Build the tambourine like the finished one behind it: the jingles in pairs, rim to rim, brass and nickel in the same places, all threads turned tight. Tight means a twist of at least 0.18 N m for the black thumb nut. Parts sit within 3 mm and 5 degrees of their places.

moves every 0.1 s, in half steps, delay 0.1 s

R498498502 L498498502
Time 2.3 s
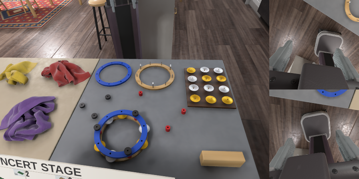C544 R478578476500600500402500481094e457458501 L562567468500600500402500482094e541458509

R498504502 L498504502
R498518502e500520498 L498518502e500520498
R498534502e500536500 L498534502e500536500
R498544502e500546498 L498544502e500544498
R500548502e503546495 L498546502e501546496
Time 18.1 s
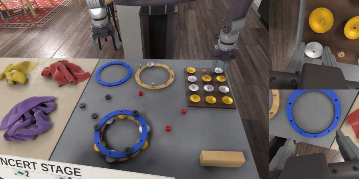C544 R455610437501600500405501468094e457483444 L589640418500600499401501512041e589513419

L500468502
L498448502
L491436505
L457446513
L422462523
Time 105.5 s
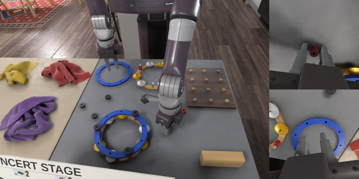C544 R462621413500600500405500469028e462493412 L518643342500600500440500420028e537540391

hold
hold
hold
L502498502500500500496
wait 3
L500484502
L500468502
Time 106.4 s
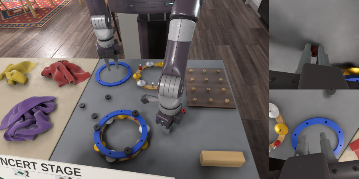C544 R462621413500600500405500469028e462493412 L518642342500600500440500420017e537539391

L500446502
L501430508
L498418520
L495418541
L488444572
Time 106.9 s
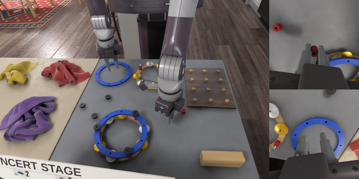C544 R462621413500600500405500469028e462493412 L517623346500600499440499420017e536518393

L481478599
L480496611
L481500615
L481500613
L480500613
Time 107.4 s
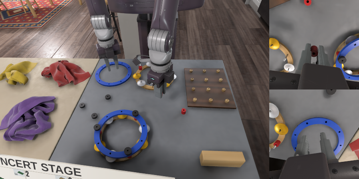C544 R462621413500600500405500469028e462493412 L512621374500600499440499420017e529503404

L480500613
L480502607
L485512582
L492518551
L499514524
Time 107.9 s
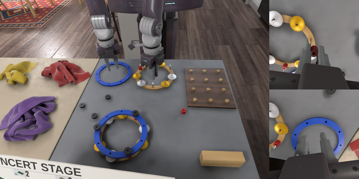C544 R462621413500600500405500469028e462493412 L507623398500600499440500420017e522500414

hold
hold
hold
L498514502
L498528502
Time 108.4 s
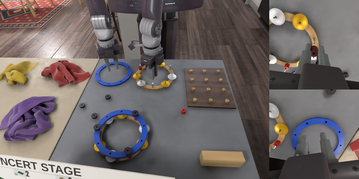C544 R462621413500600500405500469028e462493412 L507625399500600500440500420017e521502414

L500530504
L500526502
L500520502
L502516502
L502508502
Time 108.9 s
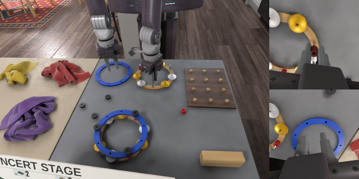C544 R462621413500600500405500469028e462493412 L507632399500600500440500420016e519508413

hold
hold
L500510502
L500522502
L500526500
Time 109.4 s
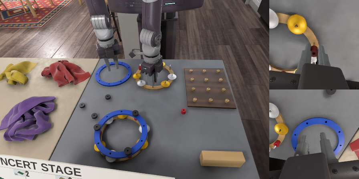C544 R462621413500600500405500469028e462493412 L507635399500600500440500420016e519511412

L502526502
L502520502
L502512502500500502512
hold
hold
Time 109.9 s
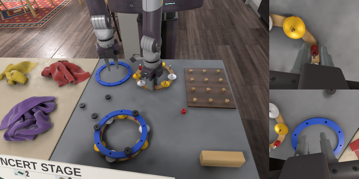C544 R462621413500600500405500469028e462493412 L507640399500600500440500420028e518515411

hold
hold
L500482502
L500468502
L502462502
L504462498500502500503
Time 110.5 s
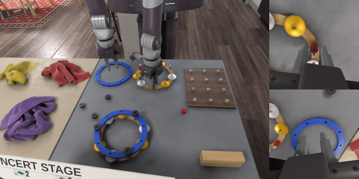C544 R462621413500600500405500469028e462493412 L507636399499600500440500420028e519510412

L516464482500514498500
L528468467500528498500
L537480456500534500500
L543492453500534500500
L543498451500534500500
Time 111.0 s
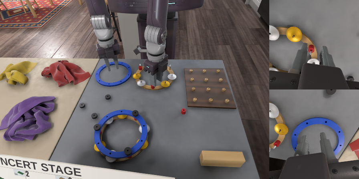C544 R462621413500600500405500469028e462493412 L513628391500600500425500434031e527505407

L543500449500534500500
L543500449498534498500
L543500449498534498500
L541500449500534500500
L543500451500534500500
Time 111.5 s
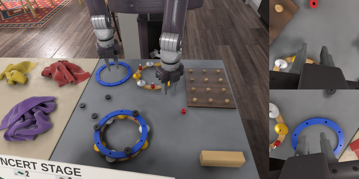C544 R462621413500600500405500469028e462493412 L525628376500600500408500461031e537507400

L543500449498534500500
L541504451498534498500
L536512458498534498500
L528520467500534498500
L516520480500534500500
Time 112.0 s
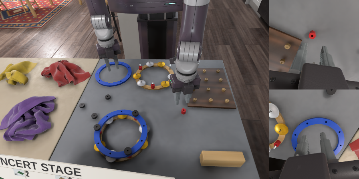C544 R462621413500600500405500469028e462493412 L535631363500600500400500493031e545513394

L506516495498530500500
L500510502498518500500
hold
L500498502
hold
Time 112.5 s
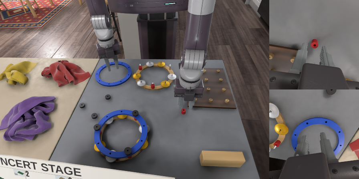C544 R462621413500600500405500469028e462493412 L537634361500600500401500511031e546516394

L500500502
L498512502
L498526500
L498532500
L500530502
L500520504
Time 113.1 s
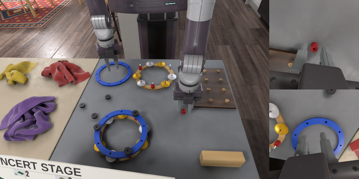C544 R462621413500600500405500469028e462493412 L536640361500600500401500511031e545522393

L500510502
L500504502
hold
L500498502500502500500
L500498502500502500482
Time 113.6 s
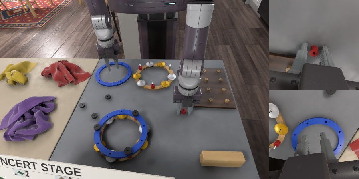C544 R462621413500600500405500469028e462493412 L536642361500600500401500511031e545524392

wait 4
L500498502500500500495
hold
hold
L502484502
L502468502
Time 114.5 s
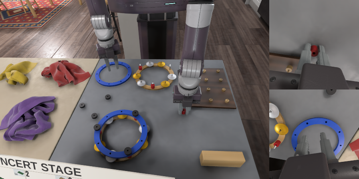C544 R462621413500600500405500469028e462493412 L536642361500600500401500512017e545522393

L500452502
L498438504
L496428521
L495432545
L492456573
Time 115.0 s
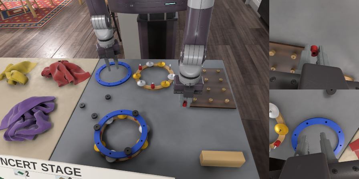C544 R462621413500600500405500469028e462493412 L536627364499600499401500512017e545506397

L488484594
L488498604
L488500606
L488500604
L488500604
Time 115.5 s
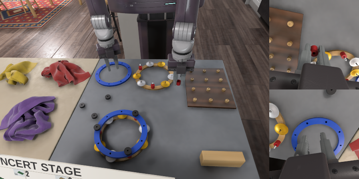C544 R462621413500600500405500469028e462493412 L533623390500600500401500512017e539498406

Re500500502 L488500604e464492534
Re500500504 L489500596e457496529
L490500576
L494500553
L497502528
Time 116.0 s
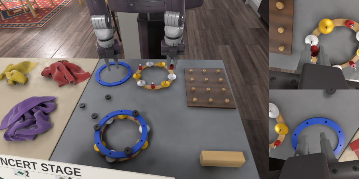C544 R462621413500600500405500469028e462493413 L529623414500600500401500512017e529497414

hold
hold
L502498502
B499500500
B490500500
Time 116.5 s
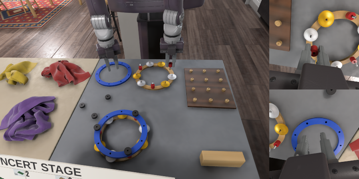C544 R462621413500600500405500469028e462493413 L529624416500600500401500512017e529497415

B477500500
B467500500
B469500500
B481500500
hold
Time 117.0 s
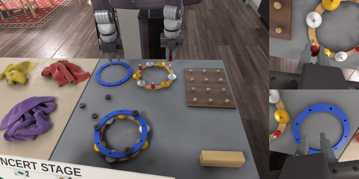C544 R464620428500600499405500469028e464493426 L531623431500600499401500512017e531497428

hold
hold
hold
hold
hold
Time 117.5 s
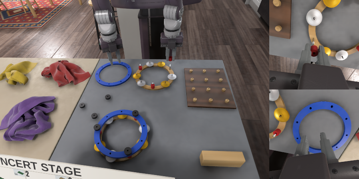C544 R463621426500600500405500469028e464493426 L531624428500600501401500512017e531497428

hold
hold
hold
R498500500 L500502502
R484504502500498500500 L502514504
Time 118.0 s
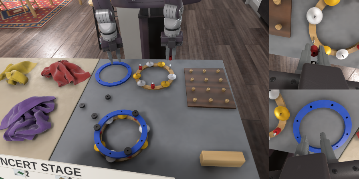C544 R463621426500600500405500469028e464494426 L531624429500600500401500512017e531497428

R464510498500496500508 L502528502
R437518493500496500500 L502530500
R414526490500496500500 L500526500
R406530488498496500500 L500522500
R410532490498496502500 L500516502
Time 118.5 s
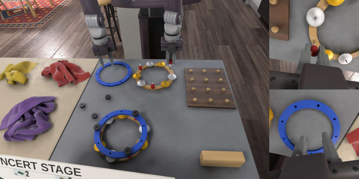C544 R447626424501600501406501466036e446500427 L531631429500600500401500512017e529505425

R439532493 L500508502
R469530495500496502500
R490518497
hold
hold
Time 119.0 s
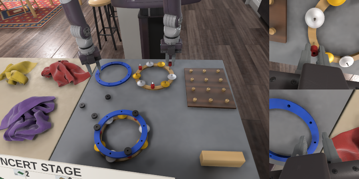C544 R435633423500600501407500463036e439506428 L531633429500600500401500512017e529506425

hold
hold
R501518506 L502510502
R499538508498502500500 L502522502
R499542506 L502526500
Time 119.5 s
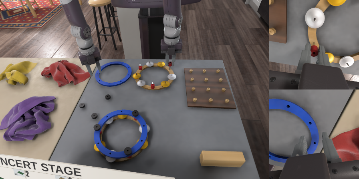C544 R435636424500600500407500463036e438510427 L531635429500600500401500512017e529509424

R500536504 L502526502
R502524502 L502520502
R502512502 L502512502
R502504502
L500500502
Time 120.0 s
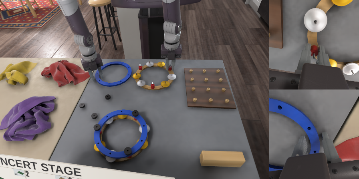C544 R435644424500600500407500464036e437517426 L531640429500600500401500512017e528514423

hold
R500498500500500500476 L500498500500500500511
L502498500
R502498502
hold
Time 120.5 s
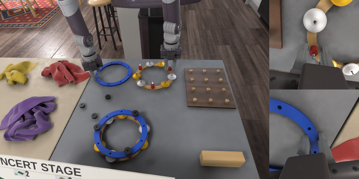C544 R435644424500600500407500464021e437517426 L531640429500600500401500512028e528514423

hold
hold
R502476502 L500484502
R502454502 L502466502
R502436504 L511450495
R508426501 L524442483500502500500
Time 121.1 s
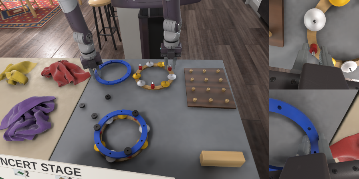C544 R435638424500600499407500464021e438508428 L531635429500600500401500512028e530507424

R540438494 L550452460500508500500
R573458486 L574470441500514500500
R593480482 L587482430500518500500
R598494481 L588486428500520498500e591488468
R599500483 L586486428500520498500
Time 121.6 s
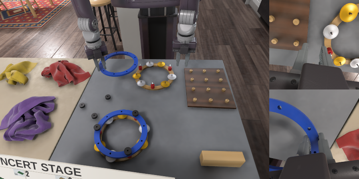C544 R451626420500600500407499464021e455499425 L548626415499600500403499523028e552498416

R599502483 L583486430498520498500
R599502483 L583486430498518498500
R596500481 L586486428500518500500
R596500481 L588486426500520500500
R591504484 L583486430500520500500
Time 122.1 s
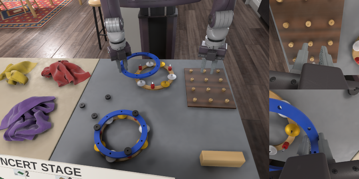C544 R478626414500600500407500464021e480499422 L571622395499600500408499540028e572497411

R565512489 L566488446500518498500
R537518492500498500500 L546492463498516498500
R515514494 L522494481498512498500
R504504500
Re502498500 Le502496486
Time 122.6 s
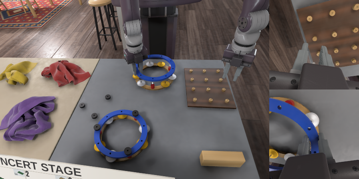C544 R490630412500600500407500463021e488503422 L584620384499600500415499553028e579498410

hold
hold
hold
hold
hold
R496498500
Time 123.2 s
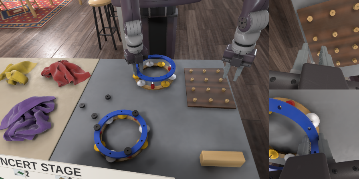C544 R491630412500600500407500463021e488503422 L584620384500600500415500553028e580498409

L496498502
hold
hold
hold
R496506504
R496512504
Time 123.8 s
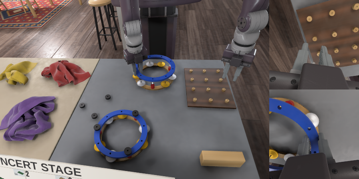C544 R490630412500600500407500463021e488504421 L584620384500600500415500553028e579498409

R496512504
R498508502
R498510502
R498510502
R500506500
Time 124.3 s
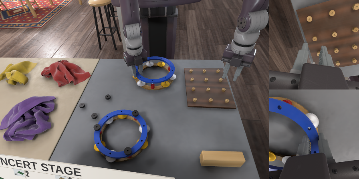C544 R490634412500600500407500463021e488507420 L584620384500600500415500553028e579498409

hold
hold
R498498502
hold
R498506502
R498514502
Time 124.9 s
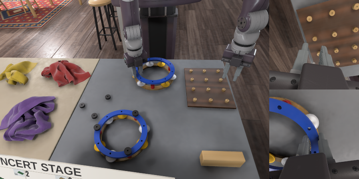C544 R490635412500600500407500463021e488508420 L584620384500600500415500553028e579498409

R498514502
R500508500500500500511
hold
R498500502
hold
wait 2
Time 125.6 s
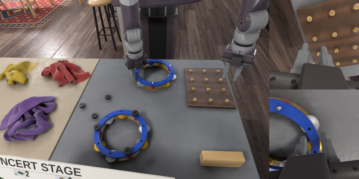C544 R490637412500600500407500463032e488510420 L584620384500600500415500553028e579498409

R500482502
R496468500
R481462488e477468513 Le500502498
R461464474500502500506e459472515 Le500502496
R437476457500506500500
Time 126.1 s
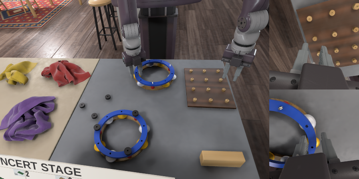C544 R486630409500600500407500464038e484504422 L584620384500600500415500553028e580498409

R421492444500510500500
R415500439500512500500
R412500435500512500500
R413504439500512502500
R417510445498512502500
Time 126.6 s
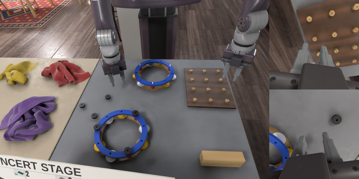C544 R463630393501600500404501473038e465507418 L584620384500600500415500553028e580498409

R443522462498514502500
R471530479498512502500
R489520491
R496506500500504500500
R500500502500502500500
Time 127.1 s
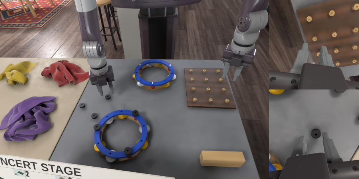C544 R455635387500600500402500481038e460514416 L584620384500600500415500553028e580497409

hold
R498502502
R494514505
R492528505
R494534503
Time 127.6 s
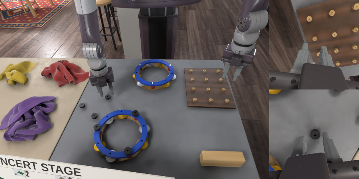C544 R454638387500600500402500482038e459517416 L584620384500600500415500553028e580498409

R496532502
R498522502
R500510502
R500502502
hold
